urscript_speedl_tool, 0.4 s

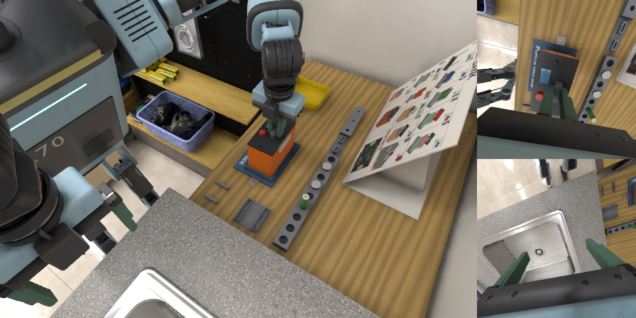R -209 364 124, 0 100 0, 65 0 76, 110. L 63 564 506, -1 100 0, 83 0 -56, 13. Base. Camera 692, -5 80 59, 100 6 0

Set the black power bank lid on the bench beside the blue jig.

speedl(in_tool([0.000, 0.000, 0.000, 0.00, 0.00, 0.00]), a=5) # right
rq_move(0) # right
speedl(in_tool([0.063, -0.025, -0.124, 0.00, 0.00, 0.00]), a=5) # left
rq_move(255) # left
set_base([0.000, 0.000, 0.000])
